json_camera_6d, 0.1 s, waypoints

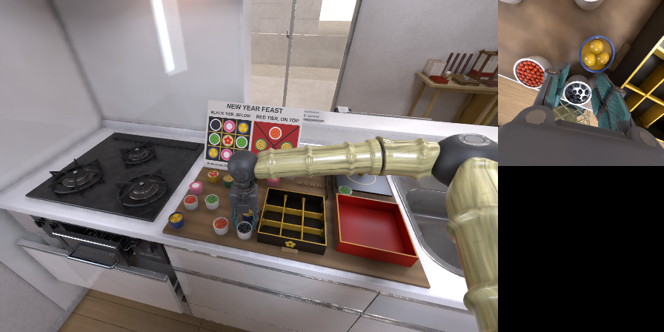R -14 182 736, 0 79 61, 100 3 -4, 49. Base. Camera 652, 0 -79 -61
{"arm": {"position": [-0.014, 0.182, 0.736], "rotation": [0.048, -0.614, 0.788, 0.999, 0.027, -0.040], "gripper": 0.049}, "base": [0.000, 0.000, 0.000]}

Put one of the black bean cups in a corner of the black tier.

{"arm": {"position": [-0.014, 0.170, 0.727], "rotation": [0.049, -0.615, 0.787, 0.999, 0.028, -0.040], "gripper": 0.048}, "base": [0.001, 0.000, 0.000]}
